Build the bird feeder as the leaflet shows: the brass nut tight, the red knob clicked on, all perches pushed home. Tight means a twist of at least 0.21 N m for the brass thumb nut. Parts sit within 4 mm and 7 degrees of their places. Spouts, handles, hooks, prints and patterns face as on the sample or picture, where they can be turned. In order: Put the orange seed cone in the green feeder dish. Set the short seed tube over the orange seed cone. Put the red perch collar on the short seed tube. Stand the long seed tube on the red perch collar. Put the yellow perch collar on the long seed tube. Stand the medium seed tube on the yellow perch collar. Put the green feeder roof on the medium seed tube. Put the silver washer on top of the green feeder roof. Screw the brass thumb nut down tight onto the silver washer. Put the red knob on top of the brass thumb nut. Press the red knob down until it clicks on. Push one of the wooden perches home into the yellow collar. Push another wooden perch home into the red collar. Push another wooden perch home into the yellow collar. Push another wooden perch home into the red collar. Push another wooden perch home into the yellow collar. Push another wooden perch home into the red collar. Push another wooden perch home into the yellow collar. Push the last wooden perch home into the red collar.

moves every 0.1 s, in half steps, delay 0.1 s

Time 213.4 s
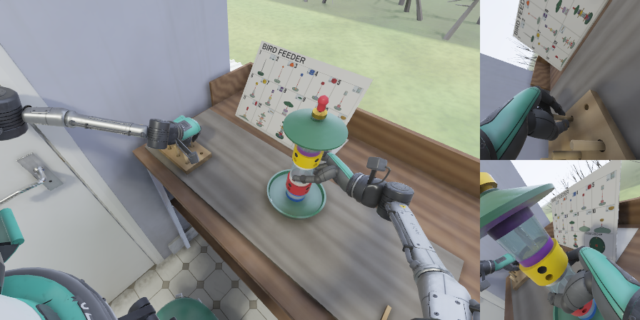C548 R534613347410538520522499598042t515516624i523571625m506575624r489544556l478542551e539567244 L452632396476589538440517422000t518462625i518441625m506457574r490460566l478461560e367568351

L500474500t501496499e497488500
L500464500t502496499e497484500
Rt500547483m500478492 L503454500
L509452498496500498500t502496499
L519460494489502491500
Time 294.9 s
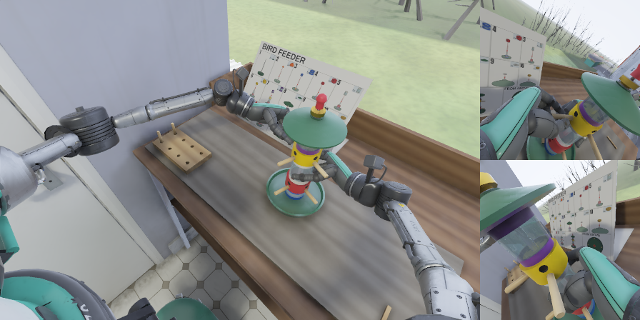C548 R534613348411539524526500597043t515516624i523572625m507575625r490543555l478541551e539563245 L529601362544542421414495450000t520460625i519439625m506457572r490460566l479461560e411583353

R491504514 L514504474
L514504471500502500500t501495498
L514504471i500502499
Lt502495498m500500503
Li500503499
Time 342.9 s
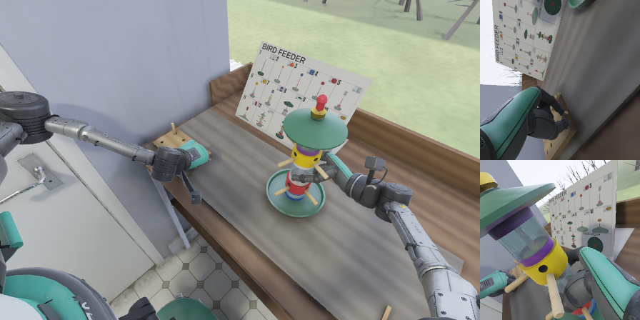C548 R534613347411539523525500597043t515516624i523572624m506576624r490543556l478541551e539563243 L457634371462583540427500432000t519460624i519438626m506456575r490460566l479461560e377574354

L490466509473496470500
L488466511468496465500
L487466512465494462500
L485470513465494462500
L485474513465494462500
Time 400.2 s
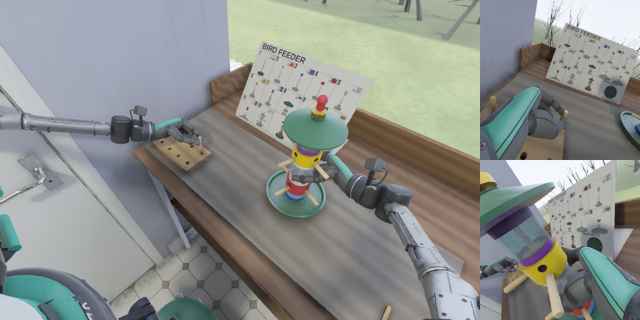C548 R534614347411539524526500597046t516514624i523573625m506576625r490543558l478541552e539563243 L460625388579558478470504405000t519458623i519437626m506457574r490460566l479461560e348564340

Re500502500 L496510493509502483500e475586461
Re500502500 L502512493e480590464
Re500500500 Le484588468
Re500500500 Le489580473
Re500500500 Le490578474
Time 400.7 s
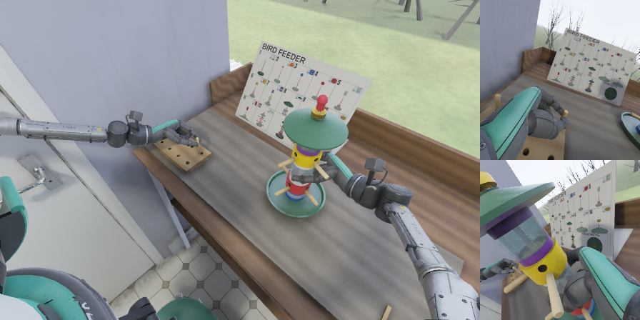C548 R534614347411539524526500597046t516514624i523573625m506576625r490543558l478541552e540563243 L458625387580557481472507404000t519458623i519437626m506457574r490460566l479461560e345565338

Re500500500 Le490578474
hold
hold
Re503504497 L508508503503496492500e501518501
R500498500e493492507 L510500505504484499500e519462518
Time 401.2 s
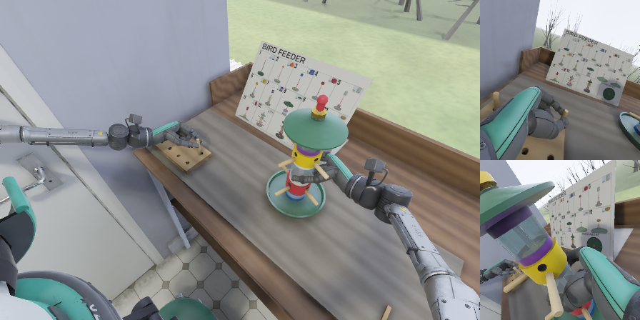C548 R534614347411539524526499597046t517514624i524574625m506577625r490543558l478541552e541565242 L459627387582554481471510405000t520458623i519437626m506457574r490460566l479461560e344571336

Re484486512 L510492502504480502500e526432525
L507498499503482503500e523454519
L506500500503488500500e487564474
Le480580467
Le476584462
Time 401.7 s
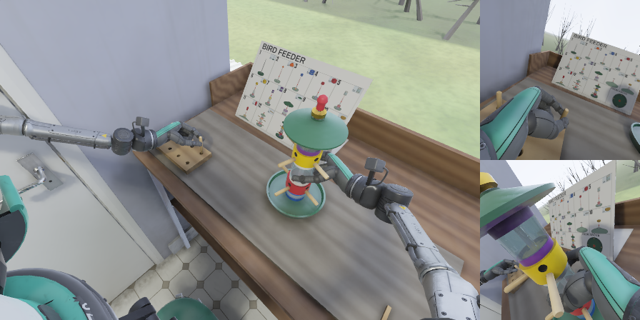C548 R534613347411539524526499597046t516514624i524574625m506577625r490543558l478541552e539563243 L461626388582556493484511402000t520458623i519437626m506457574r490460566l479461560e348564340

Le476584462
L501498501e476582462
Le476582462
Le476582462
Le476582462
Le476582462
L500496500500496500500
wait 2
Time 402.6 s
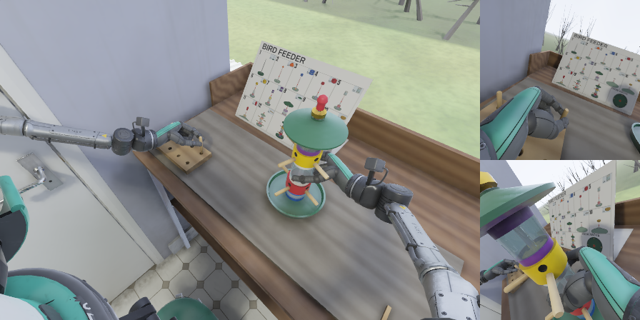C548 R534613347411539524526499597046t516514624i524574625m506577625r490543558l478541552e540563243 L461626388582556493485511402000t520458623i519437626m506457574r490460566l479461560e348564340

L500500500501500504500
L500500497501500510500
L500500497
hold
hold
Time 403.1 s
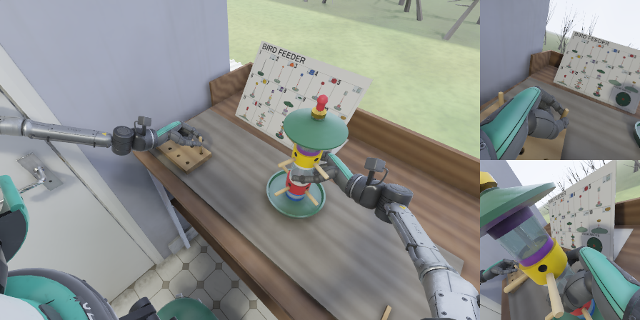C548 R534613347411539524526499597046t516514624i524574625m506577625r490543558l478541552e540563243 L461626388580560494485511402000t520458623i519437626m506457574r490460566l479461560e348564340

L500502500
L499504499
L499506499
L499506499
L500508500
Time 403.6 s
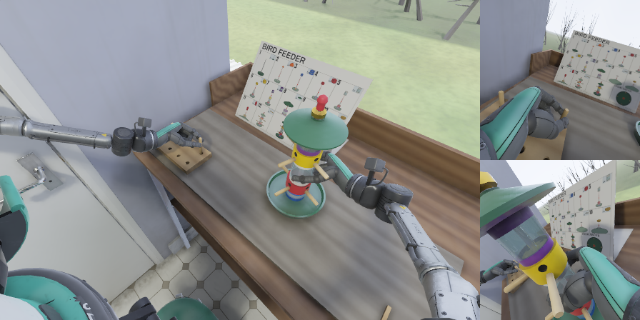C548 R534614347411539524526499597046t516514624i524574625m506577625r490543558l478541552e540563243 L461627388580560494485511402000t520458623i519437626m506457574r490460566l479461560e348564340

L500508500
hold
hold
hold
Rt500509499 L499502499
L497504500500500503500
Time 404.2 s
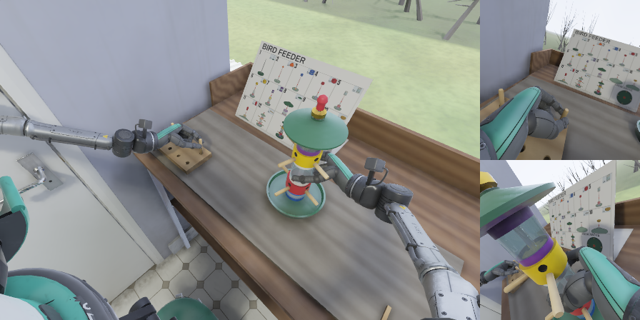C548 R534614347411539524526499597046t516514624i524574625m506577625r490543558l478541552e540563243 L461628388580560494485511402000t520458623i519437626m506457574r490460566l479461560e349564341

L496504498500500506500
L496504498501500507500
L496506498501500507500
L497508500503500506500
L500508500501500504500
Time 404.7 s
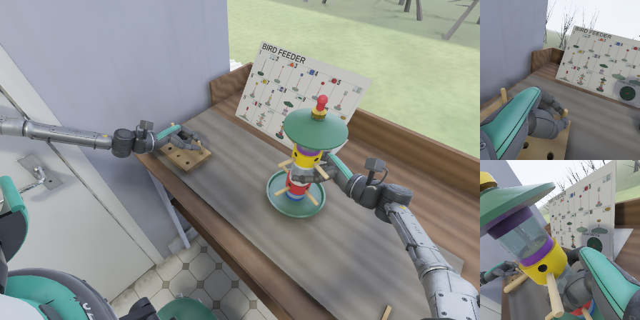C548 R534614347411539524526499597046t516514624i524574625m506577625r490543558l478541552e540563243 L459630387577564495484510402000t519458623i519437626m506457574r490460566l479461560e348564340

L500508500500500506500
L500506500
hold
hold
hold
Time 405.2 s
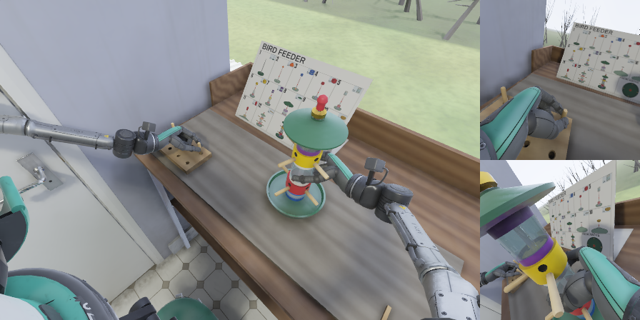C548 R534614347411539524526499597046t516514624i524574625m506577625r490543558l478541552e540563243 L459631387575566495484510402000t519458623i519437626m506457574r490460566l479461560e349564341

R500500500499500501500t500504500m500499500 Lt500499500i500502500
Rt500499500m500499500 Lt501500500i500501500
Ri500501500m500501500 L501500501t500501500i500499500
R501500499t500499500i500502500m500502500 Lt500502500i500498500
R507502493500506500500t500498500i500503500m500503500 L500498503t500502500i500497500
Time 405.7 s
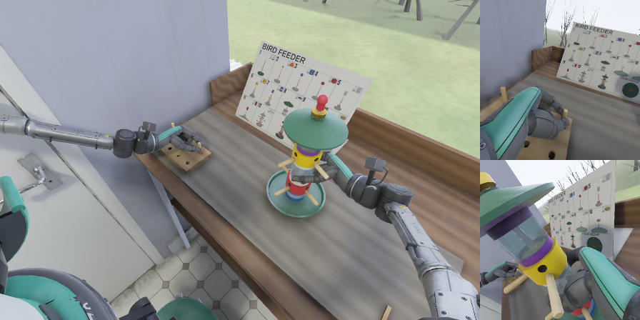C548 R534614347411539524526500597048t517512624i524574625m506577625r490542558l478541552e539563243 L460631388575566495484510402000t520459624i519436627m506457574r490460566l479461560e349564341

R516504488500512500500t500497500i500504500m500503500 L500496503501502501500t500503500i500497500
R525506483499524501500t499492500i500511500m500509500r500500502l500500502 L501492504506504503500t498507500i498500499
R529508479499534501500t499489500i500517500m500515500 L503484503511508509500t497507501i497502499
R524506476501544501500t499492500i500517499m500514500r500497504l501498504 L504476502519516518500t496506501i497503499
R511504479503548500500i500508500m500506500r500498504l501499503 L504472499524524524500t497504501i499502500
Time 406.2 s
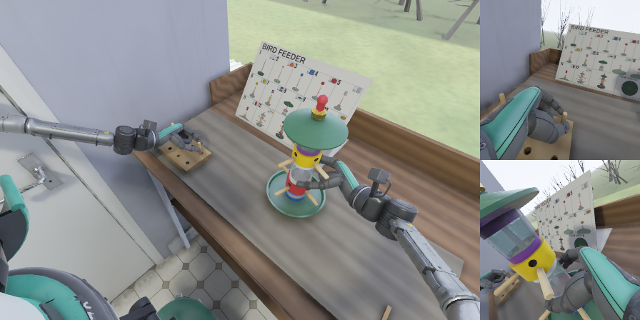C548 R539615345417538541545501589072t516503625i524590626m506591625r490542560l478541554e544561235 L460629389571570495479515403006t517466624i517435626m506457574r490460566l479461560e349564341

R498502486500546500500i500499500m500499500r500499504l500500503 L504478499526524525500i499502500
R491500490500542500500r500501503l500500502 L504488499524524524500
R486500494499538501500i500498500r500500502l500500502 L503494500524522524500
R490502492497536500500r500500502 L504494502523520522500
R495500491499534499500e474612453 L504496499522520521500
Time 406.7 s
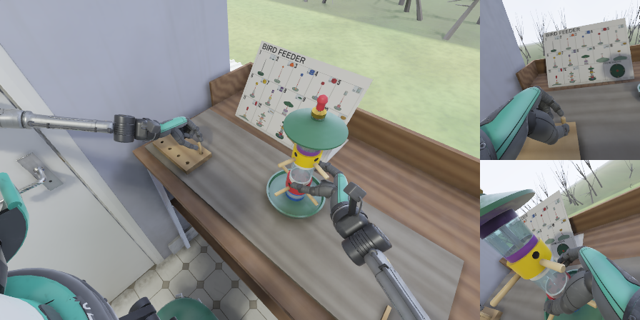C548 R539616342438538569575501566076t515501625i524592625m506592625r490540565l478540558e548572214 L460626389553585499455527415007t515469625i515437626m506457574r490460566l479461560e349563341

R498498491501536499500l500499501e465606467 L504498499522520521500
R492496494501544499500l501499501e454604482 L506496497527524524500e507500505
R487498495500552500500 L506496497531528528500
R486498497501556501500 L503498497532530533500
R485498498503556500500 L507494499534532531500
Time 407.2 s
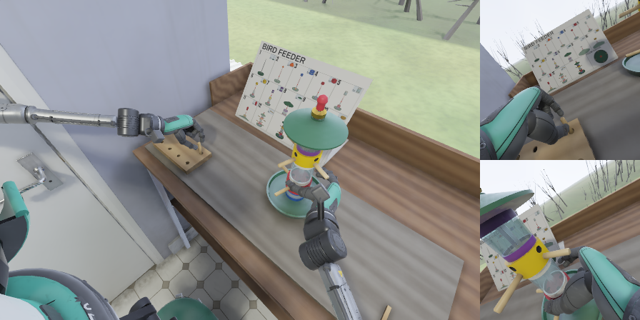C548 R538616340470540587595501533076t515501625i524592625m506592625r490540566l479539560e538599206 L461626388534594511432532434007t515469625i515437626m506457574r490460566l479461560e351562342

R483498499503554500500 L507498496534530531500
R483498505503554500500e450546561 L504498496534530531500
R484496512500550500500 L504496496532530533500e515494508
R486494521500544500500 L504500496531530531500
R493492531500536500500 L504508496527526527500
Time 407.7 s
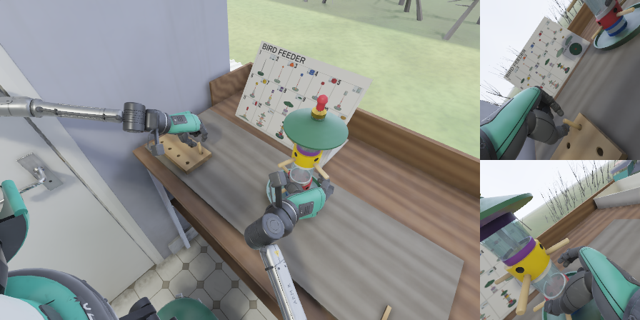C548 R537615341513539591599501486076t515501625i524592625m506592625r490540566l479539560e525613218 L461625389511594533410523464007t515469625i515437626m506457574r490460566l479461560e355560345

R497488535501526499500 L503510497520520519500
R500490530500516500500 L501512499512510510500
R500492521500508500500 L499512499505504506500
Re495496515 L499506499501502501500e500508500
Le500510497
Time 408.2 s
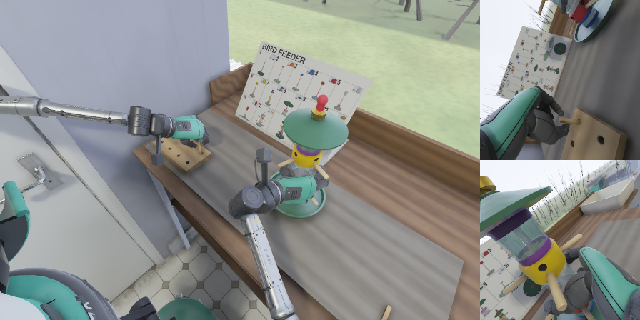C548 R537613347529539587595501468076t515501625i524592625m506592625r490541566l479539560e518615234 L462627389504590544403515479007t515469625i515437626m506457574r490460566l479461560e358559347

R500498503500500500500 L500500500
R500500503
hold
Rr499499500
L500502500
L497512503
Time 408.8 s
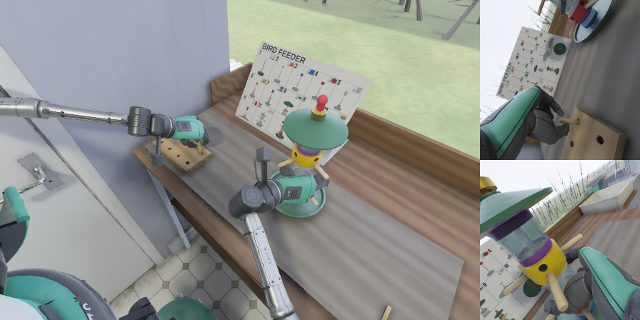C548 R537613347529539587595501468076t515501625i524592625m506592625r490540566l479539560e518614234 L462627388504590544403515479007t515469625i515437626m506457574r490460566l479461560e357561347

Rr500500501 L494520503497500500500
L494522503
L496518501
L499512501
hold
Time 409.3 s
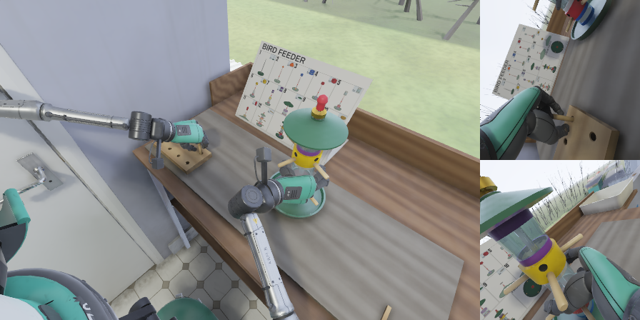C548 R537613347529539587595501468076t515501625i524592625m506592625r490540566l479539560e518614234 L460632389504590543403515479007t515469625i515437626m506457574r490460566l479461560e358561347

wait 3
Rr501500501
L499502501
Lm500500501
hold
hold
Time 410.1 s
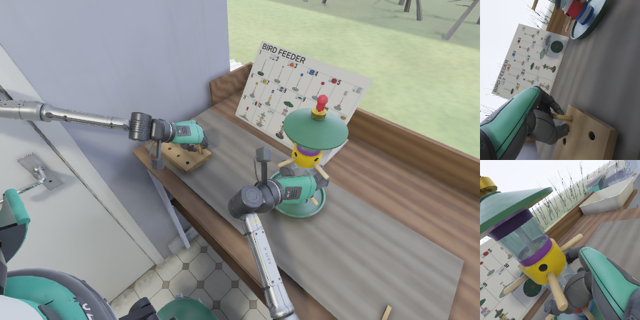C548 R537613347529539587595501468076t515501625i524592625m506592625r491540566l479539560e518614234 L460632389505590543403515479007t515469625i515437626m506457574r490460566l479461560e358561347

Rr499500501 Lt502498500i501501500m500499501
Lt502496500i501503500
hold
Lt501496499i501504499m500500501
Lt501495499
Lt501495499
Li501501500
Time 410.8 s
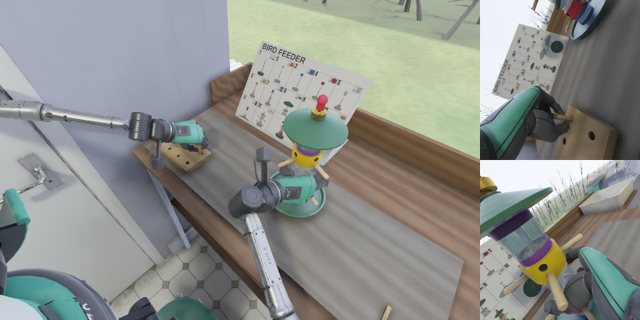C548 R537613347529539587595501468076t515501625i524592625m506592625r490540566l479539560e518614234 L460632389505590543403515479001t517464624i517439626m506456574r490460566l479461560e358561347

Lt501496500
Li500501500
Lt501495499
Rr501500500 Lt501494498
Lt501494498i500502499
Rt500502500i500497500m500497500 Lt501494498i500503499
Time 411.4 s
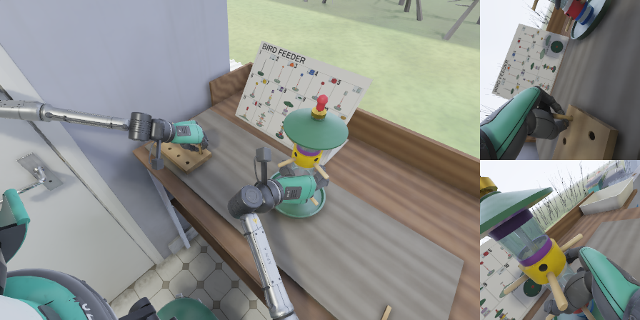C548 R537613347529539587595501468076t515501625i524592625m506592625r490540566l479539560e518614234 L460632389504590543403515479000t518460624i517438626m506456574r490460566l479461560e358561347

Rt500504500i500494500m500495500 L501496501t501494498
R500500500t500504500m500495500r499500500 L501490501
Rt500504500i500494500m500495500 L501480501
Rt500504500i500494500m500495500 L500474500t501494498
Rt500504500i500495500m500495500 L500466500499498499500t501493498i500503499
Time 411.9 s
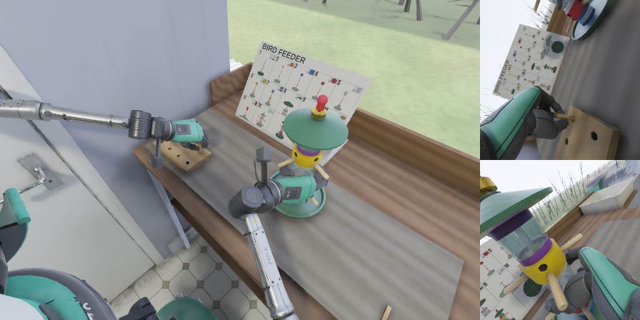C548 R537613347529539587595501468067t515505625i524586625m506587625r490540566l479539560e518614234 L460630389504590543403515479000t519459624i517437626m506456574r490460566l479461560e357561347

Rt500504500i500495500m500495500 L503462500
Rt500504500i500495500m500495500 L506460500496500498500t501493497
Rt500504500i500495500m500495500 L511460498493500498500
Rt500504500i500495500m501500500 L520462498486498497500
Rt500504500i500500501m500501500 L529466496480496493500
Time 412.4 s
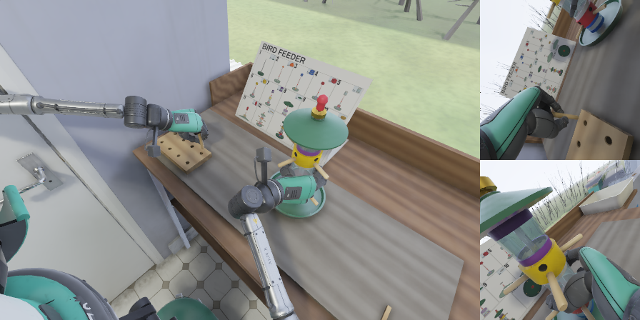C548 R537613347529539587595501468054t515511624i524578625m506581625r490540566l479539560e518614234 L462621389505592540404516477000t520456623i516436626m506456575r490460566l479461560e356560346

Rt500504500i500501500 L538474495472496490500t499499500
Rt500504500 L546478494465496488500
Rt500505500 L551480494462494488500t499498500
R500498500500498500500t500509499i499494499m500495499 L554482494461494487500t500498500
R500496500500496500500t502527494i499484497m500485496r500500498l500500498 L556482493461494487500t501497499e546484518
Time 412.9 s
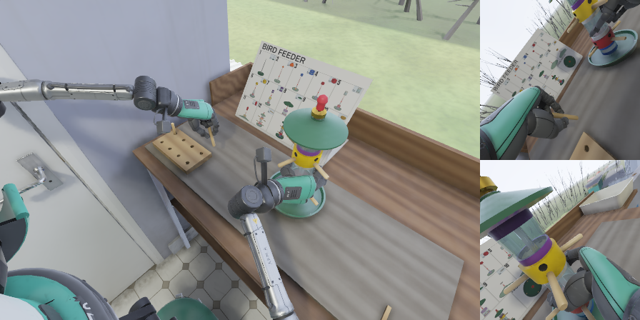C548 R537613347529539587595501468051t515515625i524579625m506582625r490540566l479539560e518614234 L472614386513598515406517469000t519458623i516436626m506456575r490460566l479461560e363557350

R500494500500490500500t504542485i498475494m499477493r500500497 L553482493459494488500t501495498
R500492500500480500500t504546482i498475494m499476493r500500497l501500497 L554482491459494488500
R501490499500470500500t505547481i498474494m499475493r500500497 L553486490461492487500
R501490499500460500500r500500497l501501497e543486450 L553484490461492487500
R503490497503452500500t505547480e552478442 L551484491460494485500
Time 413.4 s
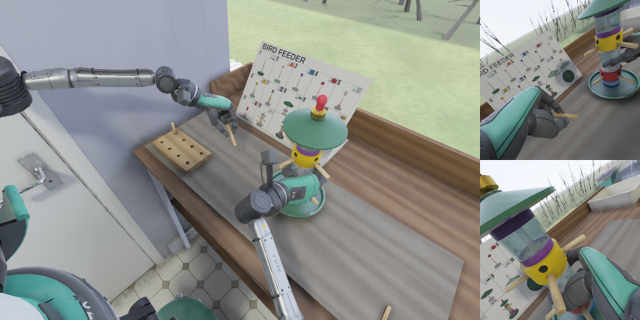C548 R537613348517540590598501481044t515518624i524575625m505579625r490540562l479539557e521613229 L488610383524595481410514459000t520457623i516436626m506456575r490460566l479461560e376555355

R503490497503448500500i497476493r500501497l500500498e551470440 L553486490460494485500
R503490497501446501500r500501497l500500498e548460446 L554484491461494487500
R501490499501446501500e547450454 L553484490461494487500
R501492499501446501500 L553486490461494487500
R500492500500446500500m501476492r500501498l500501498 L553488490459492488500
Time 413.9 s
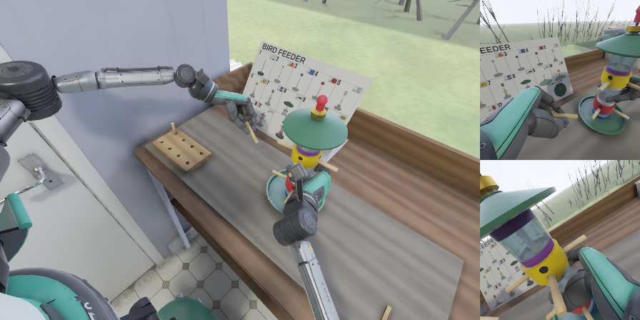C548 R536613348476539589597501526044t515518624i524574625m505579625r490542558l479540553e533605216 L503605379537579450414508450000t520457623i516436626m506456575r490460566l479461560e388560357

R501492501500448500500 L550488490462492488500
R503492500501460501500 L537492490472494490500
R504490499501474501500 L524494494482498492500e519526497
R500492497500478500500 L517494495486498494500e513524496
R493492501501478501500 L516494494487498495500e513520496
